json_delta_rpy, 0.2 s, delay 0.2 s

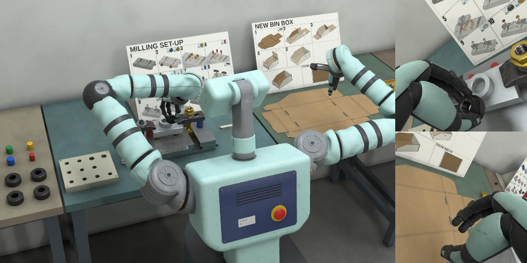R 418 -496 204, 0 0 -100, 69 -72 0, 28, tips 13 19 105, 20 59 105, 6 60 105. L 492 84 155, -1 -1 -100, -91 -40 1, 23, tips 12 -20 104, 21 -54 105, 6 -56 105. Base. Camera -824 523 1135, 74 -30 -60, -35 -94 4

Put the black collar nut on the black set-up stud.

{"left": {"position": {"x": 16.3, "y": 33.0, "z": 2.5}, "rotation": {"roll": 0.0, "pitch": -0.1, "yaw": 9.4}, "grip": 0.09}}
